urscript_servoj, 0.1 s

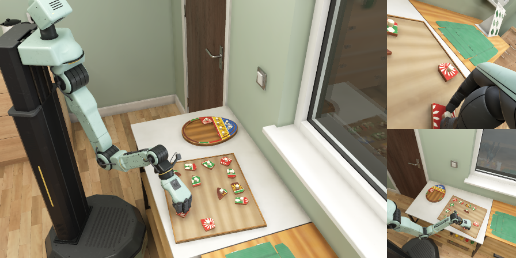R joints 28 15 109 -9 -88 13, 577 -279 789, 0 0 -100, 72 -69 0, 2, tips 20 40 149, 21 71 151, 8 53 89, -13 48 79. Torso joints 530. Base. Camera 762 -1345 2025, -10 79 -60, 99 11 -2
servoj([0.4853, 0.2572, 1.9037, -0.1646, -1.5307, 0.2283])
rq_move(250)
set_thumb([0.020, 0.040, 0.149])
set_index([0.021, 0.071, 0.151])
set_middle([0.008, 0.053, 0.089])
set_ring([-0.013, 0.048, 0.079])
set_torso([0.530])
set_base([0.000, 0.000, 0.0000])

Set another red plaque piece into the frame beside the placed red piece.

servoj([0.4855, 0.2603, 1.9088, -0.1645, -1.5385, 0.2269])
rq_move(255)
set_thumb([0.021, 0.050, 0.145])
set_index([0.023, 0.061, 0.147])
set_middle([0.008, 0.052, 0.085])
set_ring([-0.013, 0.048, 0.076])
set_base([0.000, 0.000, 0.0001])
